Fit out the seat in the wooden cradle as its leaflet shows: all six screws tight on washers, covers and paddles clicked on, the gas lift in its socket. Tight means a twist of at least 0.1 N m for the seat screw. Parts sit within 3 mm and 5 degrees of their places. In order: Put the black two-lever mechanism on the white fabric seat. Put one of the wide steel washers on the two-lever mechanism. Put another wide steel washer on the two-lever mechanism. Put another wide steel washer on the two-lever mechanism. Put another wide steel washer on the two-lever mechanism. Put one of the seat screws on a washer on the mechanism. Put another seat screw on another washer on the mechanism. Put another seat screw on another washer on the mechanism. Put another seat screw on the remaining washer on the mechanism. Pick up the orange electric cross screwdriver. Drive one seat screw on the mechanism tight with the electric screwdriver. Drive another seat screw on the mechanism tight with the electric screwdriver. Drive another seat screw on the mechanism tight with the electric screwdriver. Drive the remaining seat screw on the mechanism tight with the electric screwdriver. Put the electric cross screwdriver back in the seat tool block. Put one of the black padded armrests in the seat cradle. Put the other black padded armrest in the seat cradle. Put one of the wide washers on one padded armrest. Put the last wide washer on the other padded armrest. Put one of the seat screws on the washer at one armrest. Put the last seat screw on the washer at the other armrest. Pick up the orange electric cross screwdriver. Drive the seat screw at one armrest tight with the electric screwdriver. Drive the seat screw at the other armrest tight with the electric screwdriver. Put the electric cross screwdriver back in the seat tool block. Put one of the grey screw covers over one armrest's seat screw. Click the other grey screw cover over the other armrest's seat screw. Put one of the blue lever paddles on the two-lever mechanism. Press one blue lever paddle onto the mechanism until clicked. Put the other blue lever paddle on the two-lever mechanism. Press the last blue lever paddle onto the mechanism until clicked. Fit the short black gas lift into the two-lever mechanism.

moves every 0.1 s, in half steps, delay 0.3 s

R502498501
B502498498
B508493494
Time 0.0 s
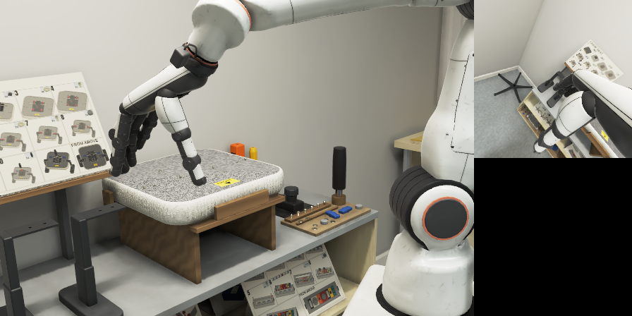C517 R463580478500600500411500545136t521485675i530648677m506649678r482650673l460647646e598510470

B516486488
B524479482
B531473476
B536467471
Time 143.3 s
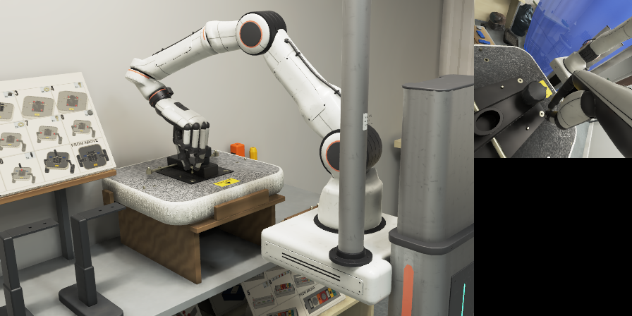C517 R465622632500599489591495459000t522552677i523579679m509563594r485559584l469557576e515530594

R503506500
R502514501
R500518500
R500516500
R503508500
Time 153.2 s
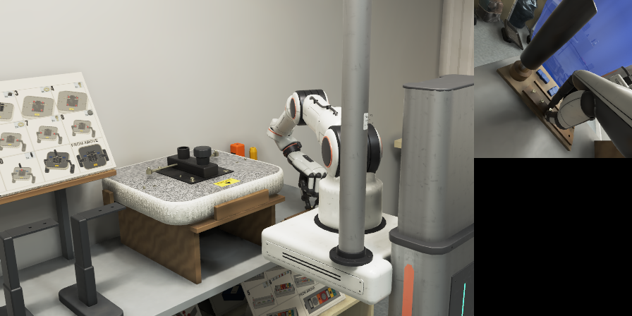C517 R562688717493598482581495441000t521551677i523581679m509562605r486557594l470556585e552588649

hold
Rm500500495r500500496l501501496
Rm500500496r500500496l501501496
Rm500500496r500500496
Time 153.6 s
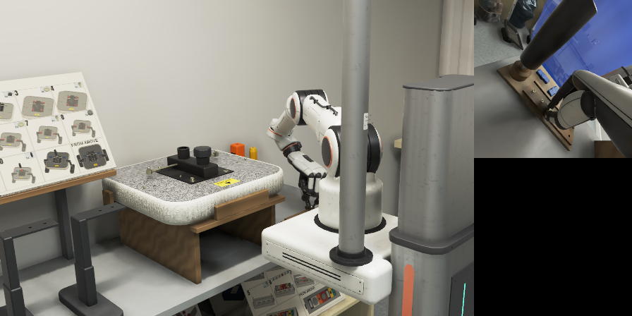C517 R562688717493598482581495441000t521552677i523579679m509562601r486557591l470556581e552588649

Rm500500496r500501496l500501497
R500494497
R500484497
R500474497i501495498m500501499r499502499
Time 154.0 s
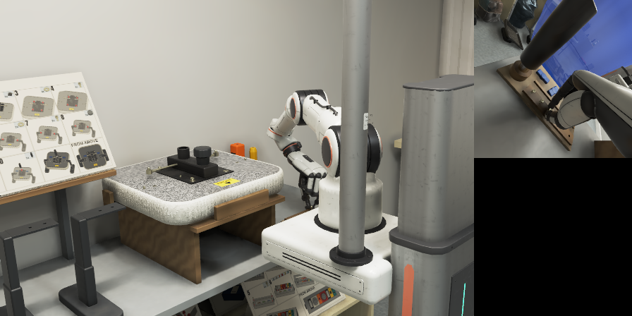C517 R562688717493598482581495441000t521552677i523579679m509562596r486557586l470557577e552588649

R500468497
R490460490
R475448480
R460434469
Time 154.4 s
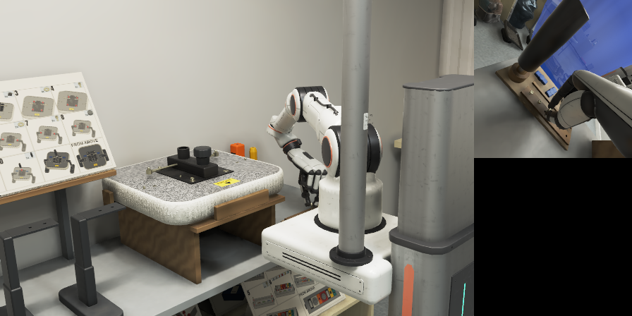C517 R562684717493598482581495441000t521552677i523579678m509563595r486559584l470557576e552584649

R451424462
R444418458
R441418455
R442416454
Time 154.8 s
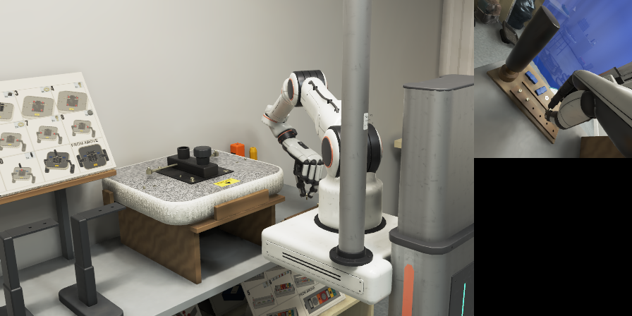C517 R556673713493598483581495441000t521552677i523579678m509563595r486559584l470557576e550573646

R442418454
R442418454497496500500
R442418451497492500500
R440420450498490499500
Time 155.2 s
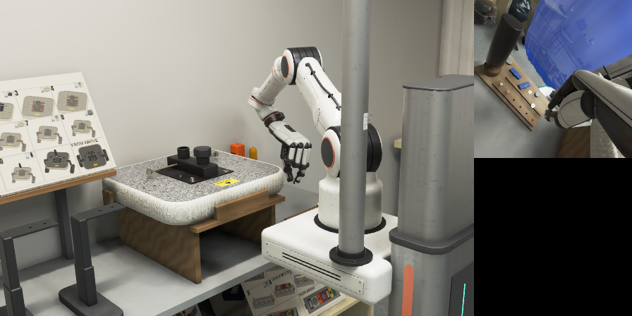C517 R544655703493598483581496441000t521552677i523579678m509563595r486559584l470557576e545556638

R440424450500486500500
R439426447499486502500
R437430443497486500500
R434440438497486500500
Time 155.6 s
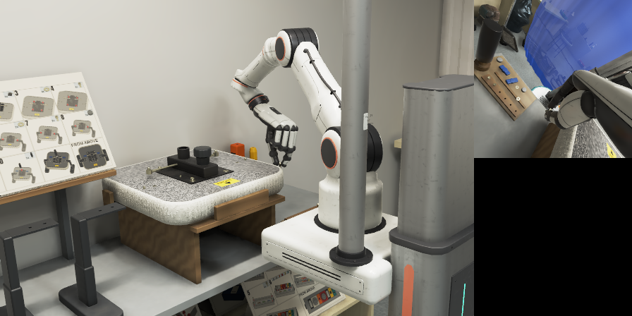C517 R529636692494598484585496448000t521552677i523579678m509563595r486559584l470557576e539540625

R430452433499484502500
R427464431500484500500
R423476428498486499500
R422486427497486500500
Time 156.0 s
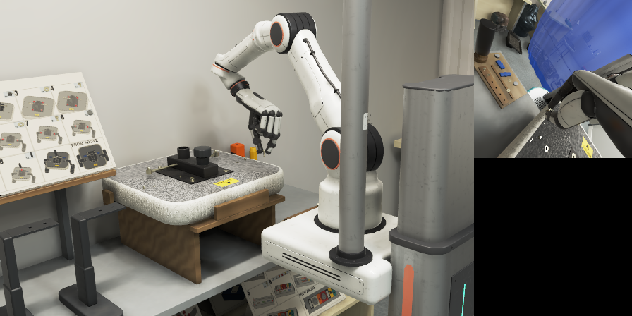C517 R517624680495598483590497456000t521552677i523579678m509563595r486559584l470557576e536532616

R422494427499486502500
R427498433500488503500
R441504445499490502500
R458510463498492503500
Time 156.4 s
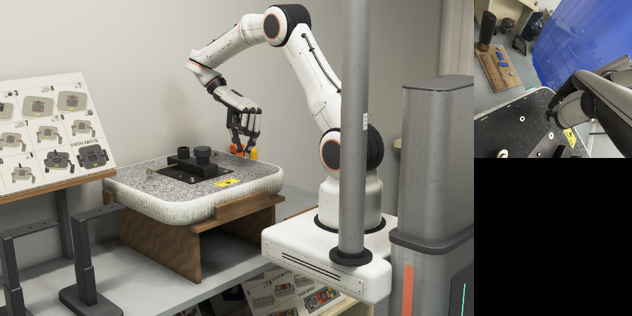C517 R500619665497599483594497467000t521552677i523579678m509563595r486559584l470557576e532527606

R480516480
R495514494
R501506498499500502500
hold
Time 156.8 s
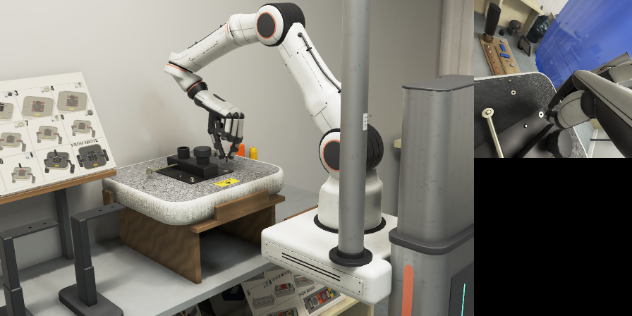C517 R488622654498599483596498474000t521552677i523579678m509563595r486559584l470557576e526526600

R503498500
hold
hold
hold
R504498501
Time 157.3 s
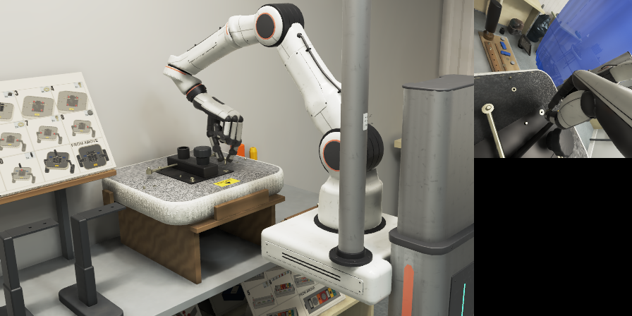C517 R488623654497598482597498474000t521552677i523579678m509563595r486559584l470557576e526526600

hold
hold
hold
R501506498
R501514498
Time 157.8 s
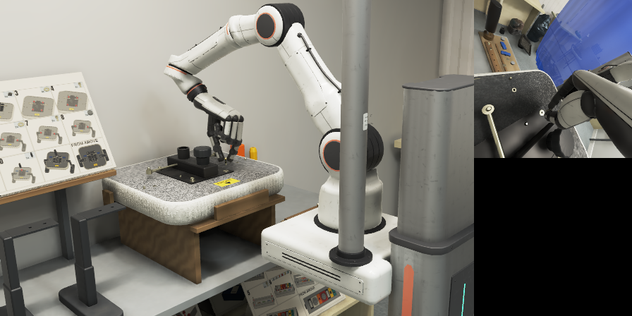C517 R489623654497598482597498474000t521552677i523579678m509563595r486559584l470557576e526526600

R502518497
R502514497
R501506498
hold
hold
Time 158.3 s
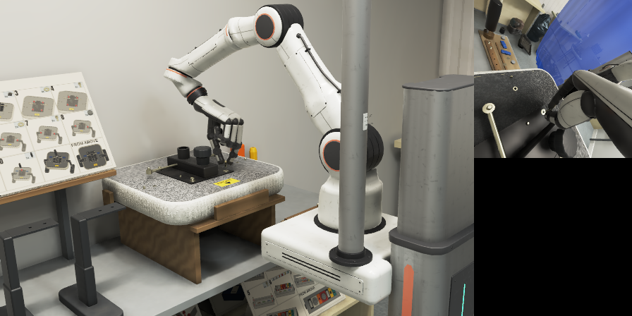C517 R489626654497598482597498474000t521552677i523579678m509563595r486559584l470557576e526527601

hold
R503500500
hold
R503502500
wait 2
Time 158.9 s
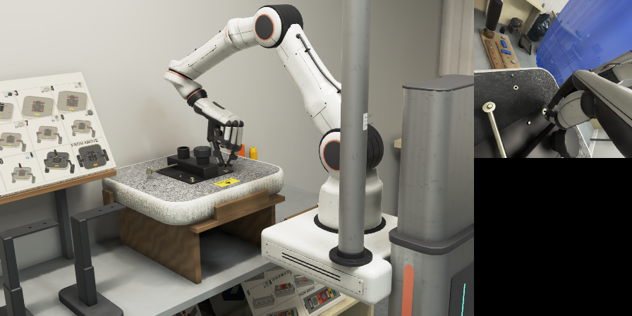C517 R488627654497598482597498474000t521552677i523579678m509563595r486559584l470557576e526527601

R501500498
hold
R503502500
hold
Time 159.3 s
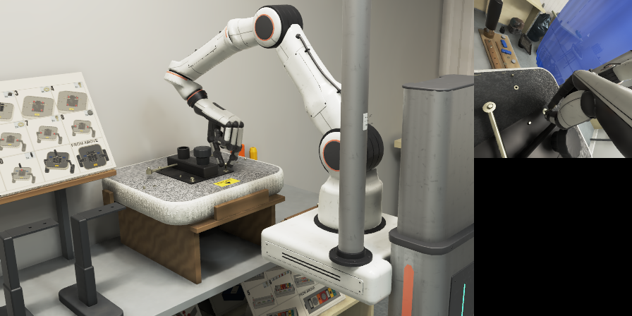C517 R488627654497598482596498474000t521552677i523579678m509563595r486559584l470557576e526527601

R503500500
R501500498
R501502498
R501502498
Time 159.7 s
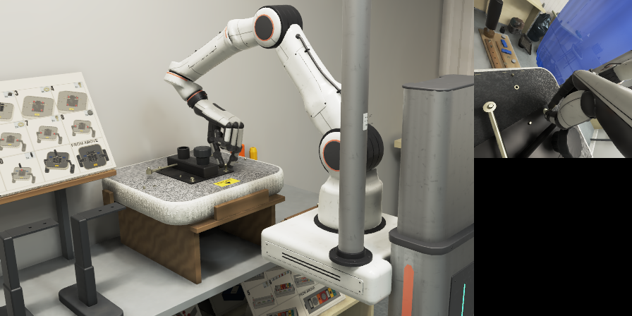C517 R489628654497598482597498474000t521552677i523579678m509563595r486559584l470557576e525527601

R503502500
R503504500
R503504500
hold
hold
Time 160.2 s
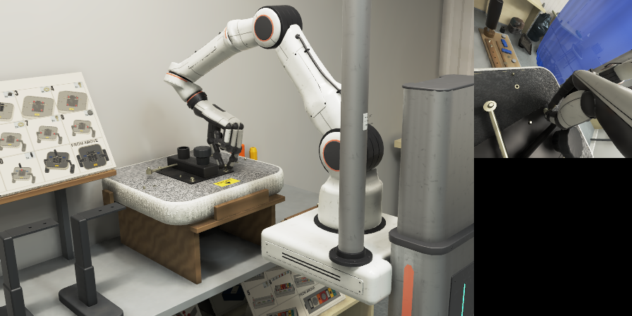C517 R488628654497598482597498474000t521552677i523579678m509563595r486559584l470557576e525528601

Rt501505498i500497499
Rt500502500i500499500
Rt500499500i500501500
Rt500498500
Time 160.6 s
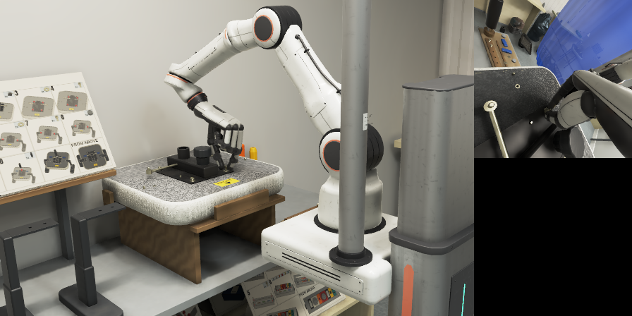C517 R488629654497598482597498474000t521552677i523580678m509563595r486559584l470557576e525528601

Rt500498500i500502500
Rt500497500i500503500
Rt500496500i499504500
Rt500497500i499504500m500500503r500499503l500499502
